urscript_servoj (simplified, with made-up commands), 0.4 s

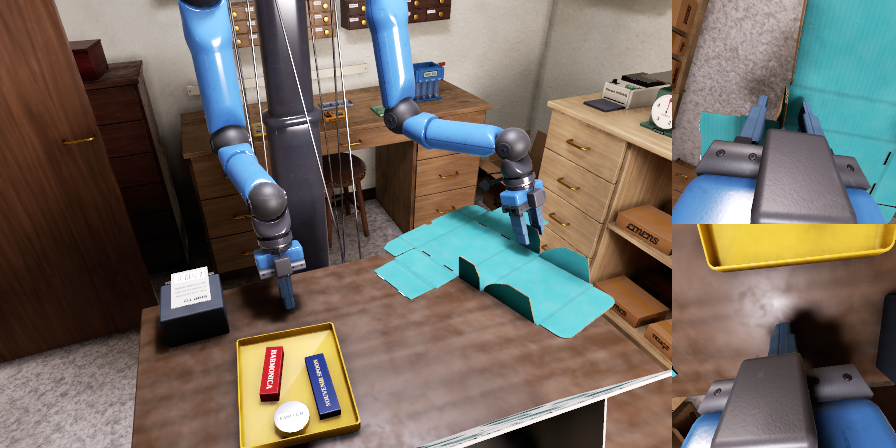R joints -4 -2 98 0 -80 6, 480 -187 882, 26 2 -97, -3 -100 -3, 0. L joints 23 5 93 -2 -77 -9, 503 404 905, 31 17 -94, 26 -96 -9, 45. Torso joints 804. Base. Camera 1208 -308 1536, -80 26 -54, 34 94 -5
right: servoj([-0.0693, -0.0409, 1.7074, 0.0036, -1.4016, 0.1062])
right: rq_move(255)
left: servoj([0.4058, 0.0793, 1.6243, -0.0309, -1.3470, -0.1594])
left: rq_move(132)
set_torso([0.804])
set_base([0.000, 0.000, 0.0000])

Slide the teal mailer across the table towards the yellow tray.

right: servoj([-0.0684, -0.0408, 1.7067, 0.0040, -1.4010, 0.1052])
left: servoj([0.4048, 0.0777, 1.6099, -0.0354, -1.3295, -0.1586])
left: rq_move(148)
set_base([0.000, 0.000, -0.0005])
